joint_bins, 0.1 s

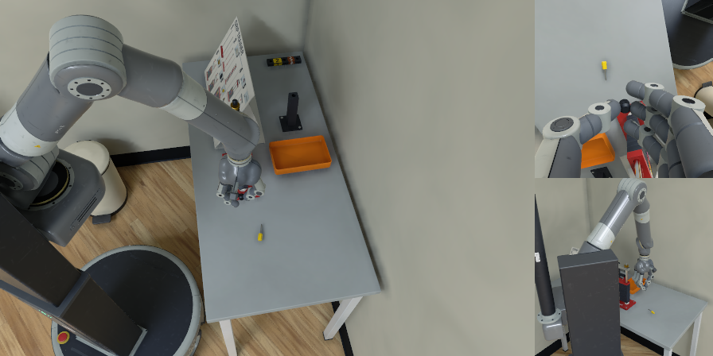R joints 77 35 26 118 -38 37 -144, 328 -385 966, 0 0 -100, -22 98 0, 11, tips 0 -16 176, 30 11 177, 0 18 179, -30 11 177. Torso joints 874. Base. Camera -208 -671 1981, 51 20 -84, 40 -92 3

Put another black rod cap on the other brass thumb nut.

127 120 136 128 129 137 120 0 128 128 128 128 128 128 128 128 128 128 128 128 128 128 128 128
